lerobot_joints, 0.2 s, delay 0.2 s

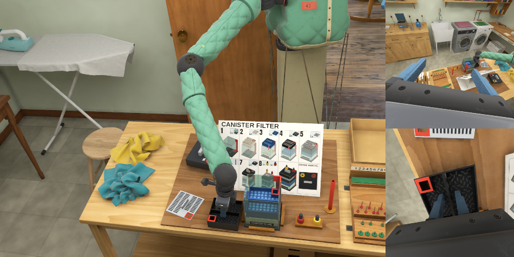R joints 76 46 -100 61 -94 70 125, 913 -547 48, -3 -10 -99, -95 30 0, 26. L joints 66 39 -26 133 -119 90 26, 665 133 705, 75 -51 -43, -61 -78 -14, 110. Torso joints 816. Base. Camera 1973 -524 1394, -76 -6 -64, 3 99 -14
{"right_j1.pos": 75.5, "right_j2.pos": 46.5, "right_j3.pos": -100.4, "right_j4.pos": 60.9, "right_j5.pos": -94.3, "right_j6.pos": 69.5, "right_j7.pos": 124.8, "right_grip.pos": 24, "left_j1.pos": 66.1, "left_j2.pos": 38.9, "left_j3.pos": -25.7, "left_j4.pos": 133.1, "left_j5.pos": -118.8, "left_j6.pos": 89.5, "left_j7.pos": 26.0, "left_grip.pos": 100, "t1.pos": 816.1, "forward.pos": 0.0, "left.pos": 0.0, "turn_left.pos": 0.0}

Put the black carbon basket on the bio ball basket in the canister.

{"right_j1.pos": 75.6, "right_j2.pos": 46.6, "right_j3.pos": -100.4, "right_j4.pos": 61.1, "right_j5.pos": -94.2, "right_j6.pos": 69.7, "right_j7.pos": 124.8, "right_grip.pos": 0, "left_j1.pos": 66.1, "left_j2.pos": 38.9, "left_j3.pos": -25.7, "left_j4.pos": 133.1, "left_j5.pos": -118.8, "left_j6.pos": 89.5, "left_j7.pos": 26.0, "left_grip.pos": 100, "t1.pos": 816.1, "forward.pos": 0.0, "left.pos": 0.1, "turn_left.pos": 0.0}
